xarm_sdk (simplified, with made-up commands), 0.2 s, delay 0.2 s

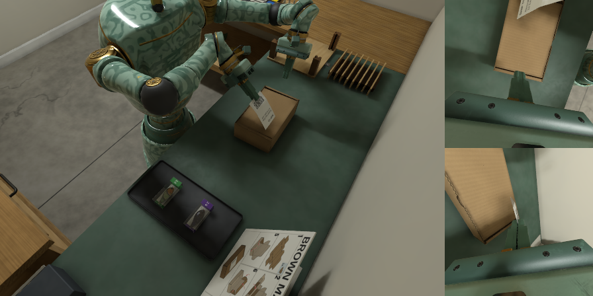R 506 20 184, 76 6 -64, 64 7 77, 0. L 527 197 173, 11 -37 -92, -99 -12 -7, 0. Base. Camera 817 -555 817, -35 45 -82, 79 62 0
right.set_servo_cartesian([506.1, 19.7, 184.4, 130.0, 0.8, 95.0])
right.set_gripper_position(1)
left.set_servo_cartesian([527.0, 196.9, 172.8, -175.6, -22.5, -84.6])
left.set_gripper_position(0)
base.move(0.0, 0.0, 0.0)

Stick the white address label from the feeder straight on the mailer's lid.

right.set_servo_cartesian([515.5, 63.3, 182.5, 125.2, 0.7, 95.2])
right.set_gripper_position(0)
left.set_servo_cartesian([527.0, 197.1, 172.8, -175.6, -22.5, -84.7])
